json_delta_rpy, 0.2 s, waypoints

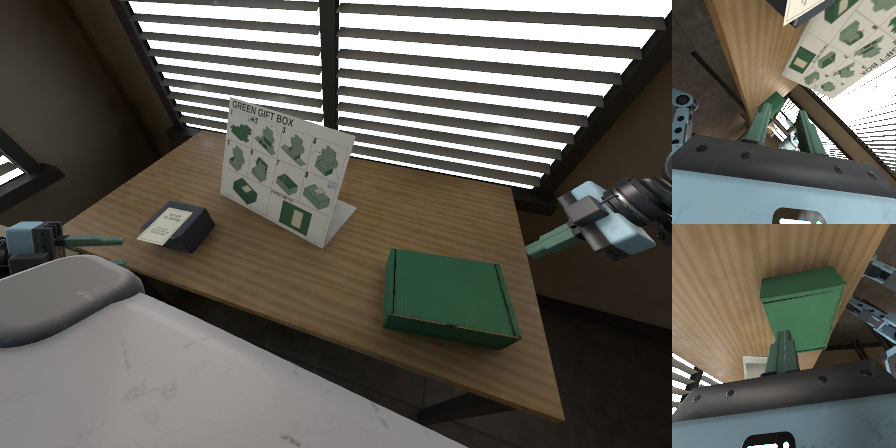R 546 -210 186, -10 41 -91, -97 -26 -2, 0. L 262 516 163, 64 -66 -39, 58 8 81, 36. Base. Head 22 48. Camera 172 30 541, 62 25 -74, 37 -93 0

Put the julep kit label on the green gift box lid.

{"right": {"position": {"x": 0.3, "y": -0.7, "z": -0.3}}, "left": {"position": {"x": 0.2, "y": -0.9, "z": 0.1}}, "base": {"forward": -0.7, "left": 13.7, "turn_left": -0.8}}
